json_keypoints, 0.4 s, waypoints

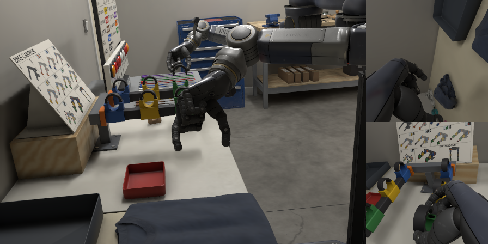R 521 -367 244, 0 77 -64, 100 0 0, 33, tips 15 13 124, 15 78 125, 6 45 63, -10 42 56, -22 42 51. L 517 488 284, 0 77 -64, -100 0 -1, 49, tips 15 -3 124, 15 -90 126, 6 -44 74, -10 -40 66, -21 -39 60. Base. Camera 566 1136 560, -3 -94 -34, -100 6 -8
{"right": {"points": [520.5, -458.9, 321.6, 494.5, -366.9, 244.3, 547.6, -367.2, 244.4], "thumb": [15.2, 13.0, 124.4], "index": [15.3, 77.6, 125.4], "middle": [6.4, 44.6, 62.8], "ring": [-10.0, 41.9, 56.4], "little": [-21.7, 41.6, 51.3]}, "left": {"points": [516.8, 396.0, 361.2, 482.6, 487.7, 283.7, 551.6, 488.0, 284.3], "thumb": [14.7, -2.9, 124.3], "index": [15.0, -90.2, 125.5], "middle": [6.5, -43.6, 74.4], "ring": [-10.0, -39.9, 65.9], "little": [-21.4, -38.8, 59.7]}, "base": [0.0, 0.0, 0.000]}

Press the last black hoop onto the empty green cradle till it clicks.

{"right": {"points": [520.7, -459.5, 311.3, 502.4, -367.8, 233.6, 540.4, -368.1, 233.6], "thumb": [16.1, 31.2, 122.3], "index": [17.0, 59.4, 122.4], "middle": [6.3, 44.6, 62.7], "ring": [-10.5, 41.4, 56.9], "little": [-21.3, 41.6, 51.3]}, "left": {"points": [517.0, 396.2, 360.9, 482.8, 487.8, 283.3, 551.8, 488.1, 283.9], "thumb": [14.9, -2.4, 124.4], "index": [15.1, -90.0, 125.5], "middle": [6.5, -43.6, 74.5], "ring": [-10.1, -39.9, 65.8], "little": [-21.2, -38.7, 59.8]}, "base": [0.0, -0.1, 0.000]}
